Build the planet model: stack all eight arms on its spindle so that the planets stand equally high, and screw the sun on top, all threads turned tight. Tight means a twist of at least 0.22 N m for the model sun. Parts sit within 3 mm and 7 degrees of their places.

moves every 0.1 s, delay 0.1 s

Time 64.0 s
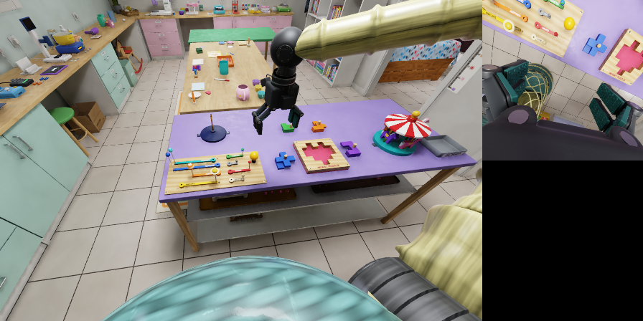C547 R529589375500600500596500528112e633501325

hold
B505500500
B518500500
R499501502 B531500500
B536500500
B530500500
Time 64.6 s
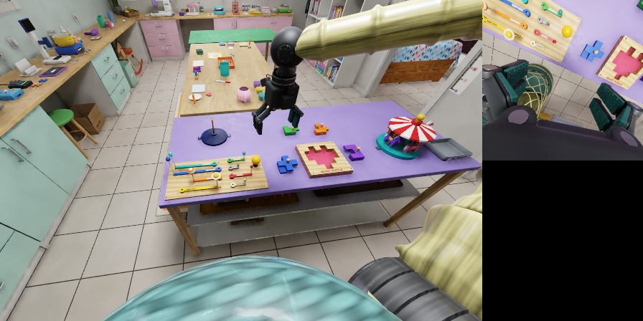C547 R529589375500600500596500528112e634501324

B516500500
hold
hold
hold
hold
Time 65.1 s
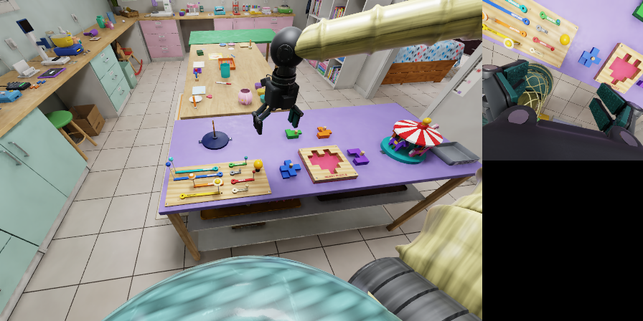C547 R529589375500600500596500528112e633501325

hold
hold
hold
hold
hold
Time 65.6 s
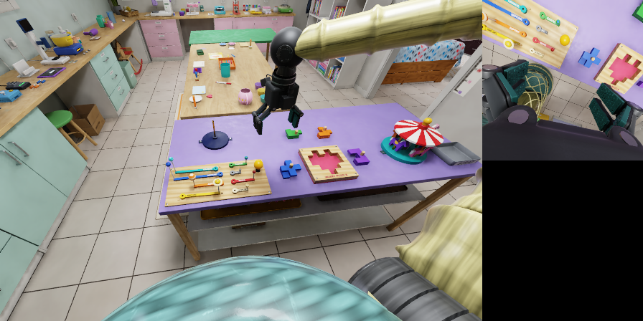C547 R529589375500600500596500528112e633501325

R488503503500494500460
R475507507500486500460
R462512512500479500460
R454515515500474500460e459499535
R451517516500471500461e456504538
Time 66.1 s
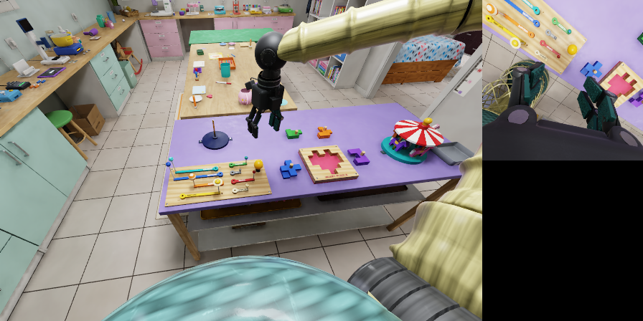C547 R514593380500600500584500554058e620499336

R451520516500469500500e456507537
R452524515501467501500e457512535
R455528514501466501500e460516533
R459533513501469501500e462520531
R463537512500474501500e464522529
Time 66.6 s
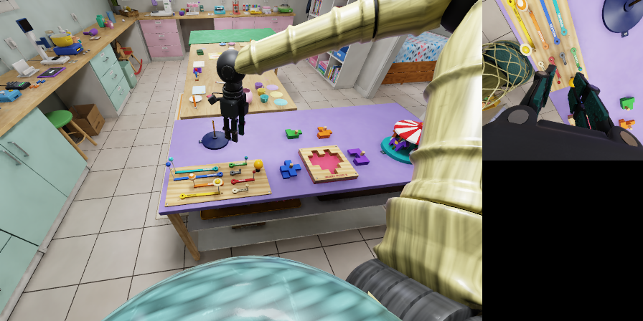C547 R490607388501600500540500592034e596506355

R468541510500476501500e468524526
R474541509501478501500e472525523
R481534506501482501500e480521517
R488524504501487501500e488515511
R495515502
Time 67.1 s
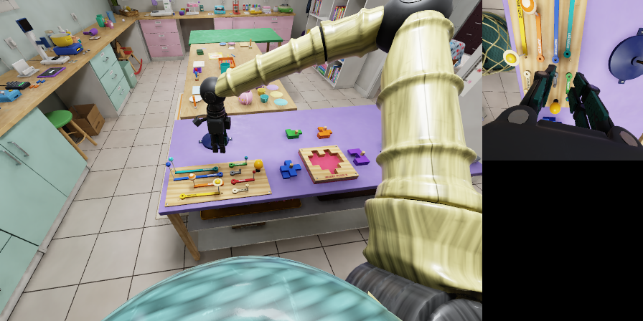C547 R478626392500600500505500600035e582517365

R499507501500498500500
R500503500
hold
hold
hold
hold
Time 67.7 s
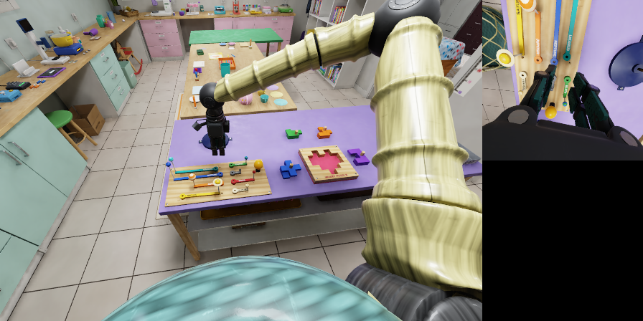C547 R477628392500600500503500600035e581518366

R494507496500498500490
R488515493500496500500
R483523490500495500500e482512509
R480527488501494501500
R478530486500493501500
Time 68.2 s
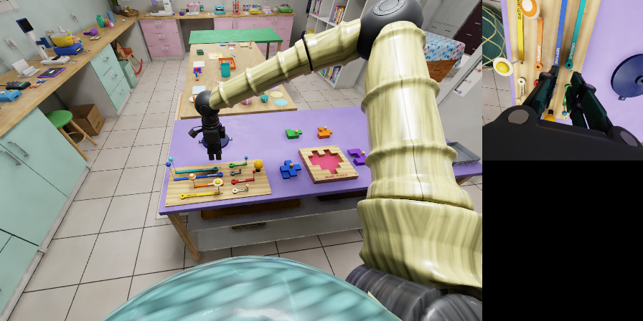C547 R471637388500600500496500600025e574522369

R478529486500493500500
R480531488500494500500e475517510
R485531490500495500500e480519509
R492530494e486517507
R497526498e491516506
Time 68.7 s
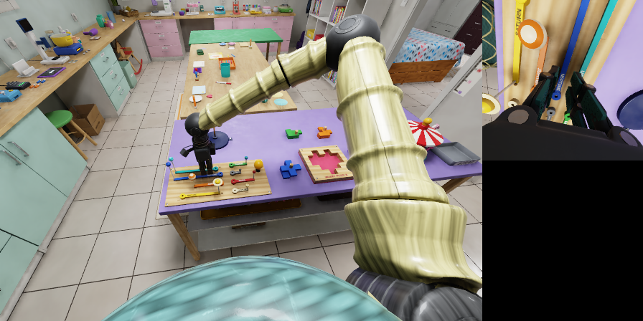C547 R462653383500600500486500599025e562530374

R499520500501499501500
R500515500
R501508500500500500500
hold
hold
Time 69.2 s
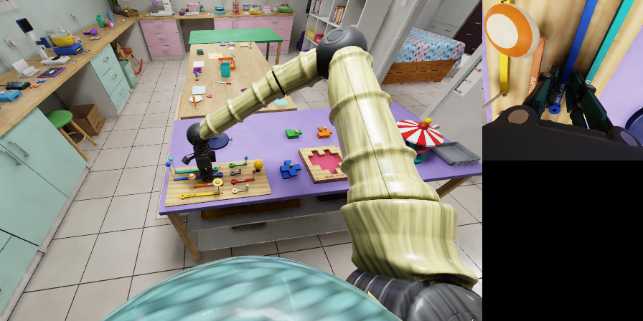C547 R462660383500600500486500599024e560534375

R499500500500500500476
hold
hold
hold
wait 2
R500488499
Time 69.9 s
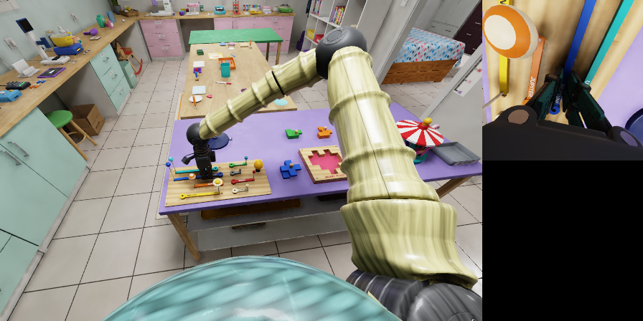C547 R462660383500600500486500599012e560534375

R500475499
R500461500e512481493
R500454500e515479491
R500450501e514475489
R500451503e511478490
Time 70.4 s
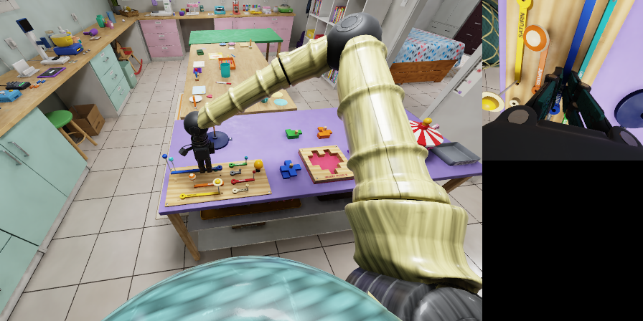C547 R462643383500600500486500599012e565523371

R497460518e507486494
R494476534e499498499
R492498543e492511505
R492516544e486521510
R494531538501499500500e485524511
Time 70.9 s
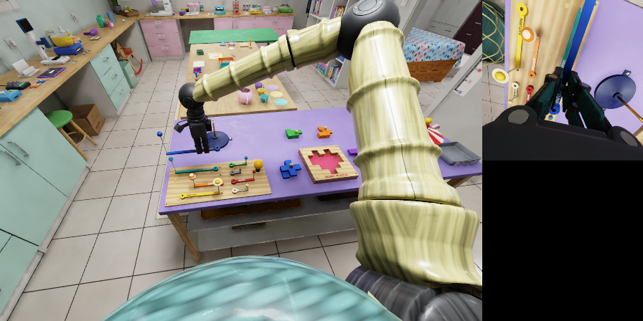C547 R459630397500600499485501599012e564524372

R495540532e484527511
R495544529e484531511
R495544528e485532510
R496541523e487528508
R497535516e489523506
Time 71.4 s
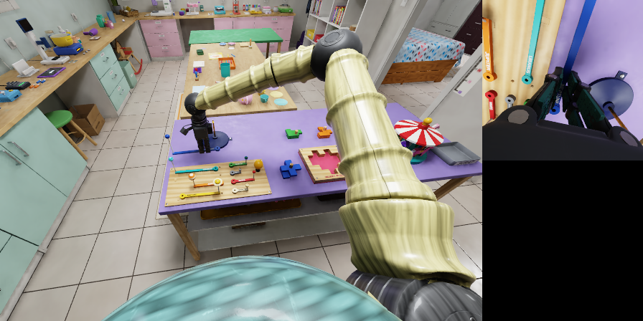C547 R457651414500600499485501599012e556540377

R499528509e492517504
R500521503501500500523e496511502
R500511500
hold
R499500500
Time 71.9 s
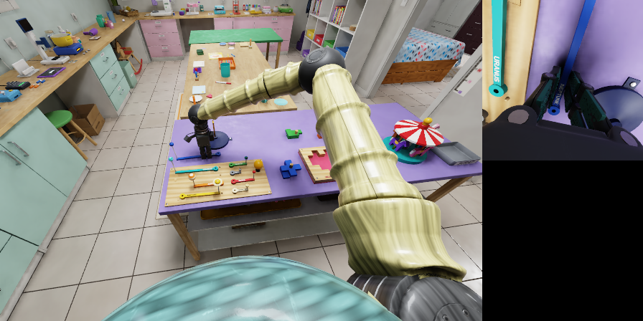C547 R456662417500600500485500599035e553546378

hold
hold
hold
R500490499
R502480500
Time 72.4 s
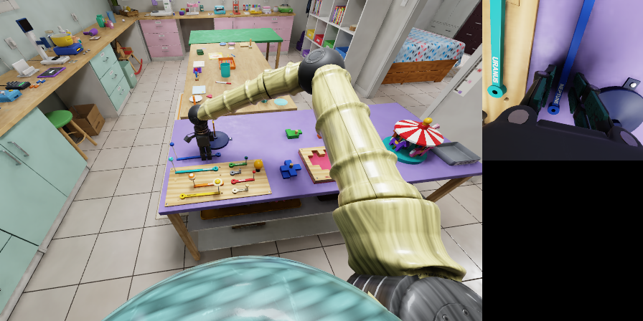C547 R456662417500600500485500599035e553545378

R510471502e516484496
R520468504e525484495
R527468506e530484494
R529472506
R523485504
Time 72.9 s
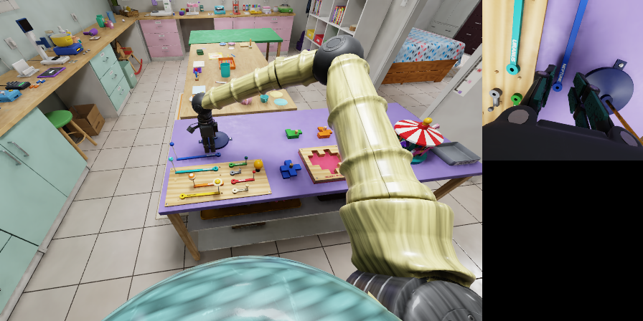C547 R465647419500600500485500599035e565536375

R514498503
R505506501
R501506501
hold
hold
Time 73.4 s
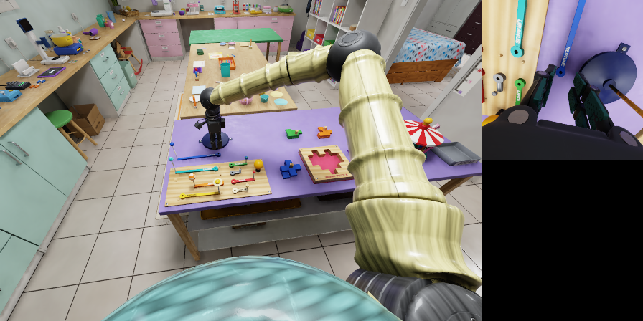C547 R471646420500600500485500599035e568536375

hold
R501511498
R502522497
R502528498e499516504
R501528499
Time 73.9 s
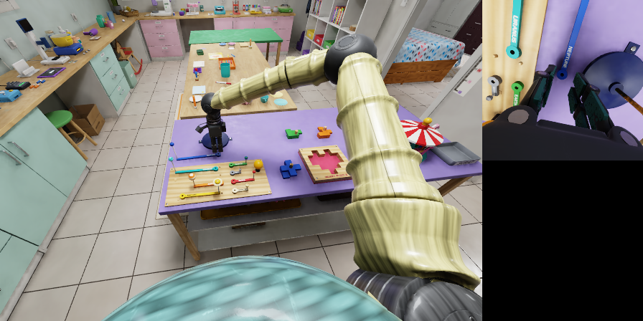C547 R471654420500600500485500599035e567540376

R501524498
R500517499
R499509499
hold
hold
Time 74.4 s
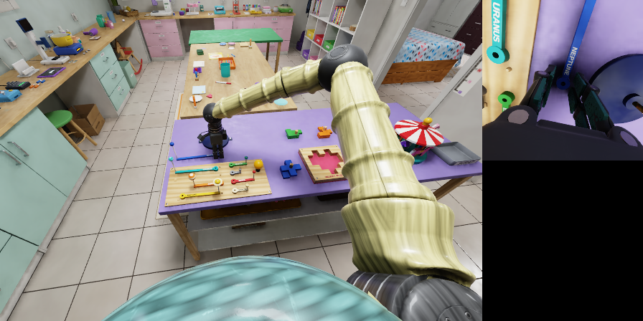C547 R471662419500600500485500599035e566544377

R500499500500500500466
R500500500
hold
hold
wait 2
R500488500
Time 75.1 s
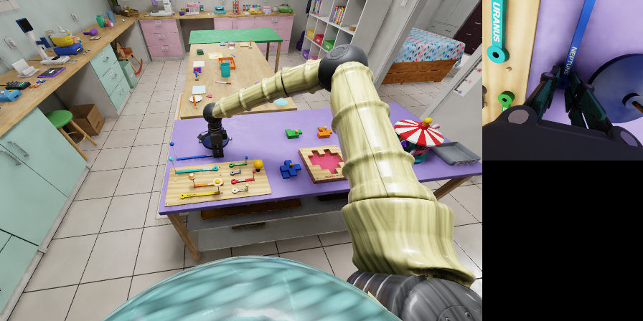C547 R471661419500600500485500599021e566543377

R500475500e506489497
R499461502e509483495
R498454505e508480494
R496451514e503480494
R494454523e496485496
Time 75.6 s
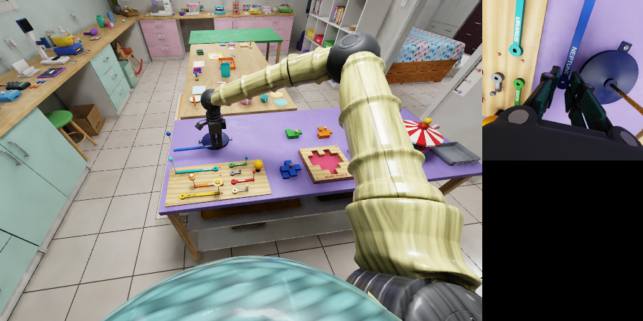C547 R471642422500600500485500599021e569535375

R491461533e488492499
R490469540e482498501
R489474544e477504503
R489478542
R491486533
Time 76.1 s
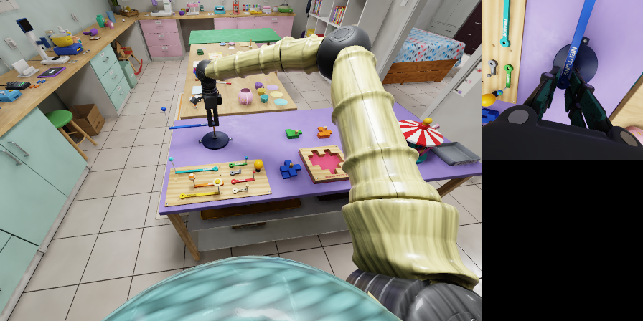C547 R466625443500600499485501599021e559534375

R494495522
R497501510
R499503503
R500503500
R500502499
